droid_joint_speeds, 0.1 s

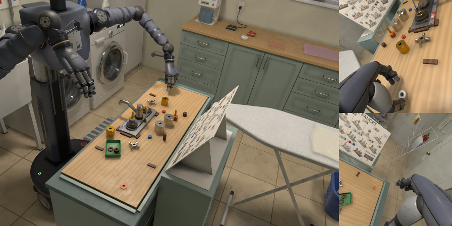R joints 83 57 -44 107 -110 103 -142, 529 -305 1259, 0 0 -100, 100 0 0, 96, tips 15 -12 123, 21 106 124, 4 106 125, -13 107 122, -28 104 102. L joints 40 89 -67 97 117 -33 -49, 441 458 911, 0 -1 -100, -81 59 0, 40, tips 15 -19 124, 24 -74 125, 6 -75 126, -10 -40 66, -21 -39 59. Torso joints 761. Base. Camera 1193 -857 1774, -39 72 -58, 83 55 12

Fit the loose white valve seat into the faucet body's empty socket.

[0.01, -0.01, 0.00, 0.00, 0.00, 0.01, 0.00, 0.00, 0.000, 0.000, 0.000, 0.000, 0.000, 0.000, 0.000, 0.000, 0.000, 0.000, 0.000, 0.000, 0.000, 0.000, 0.000, 0.06, -0.07, 0.10, -0.22, 0.30, -0.45, -0.71, 0.58, 0.000, 0.000, 0.000, 0.000, 0.000, 0.000, 0.000, 0.000, 0.000, 0.000, 0.000, 0.000, 0.000, 0.000, 0.000, -0.001, 0.000, 0.000, 0.00]
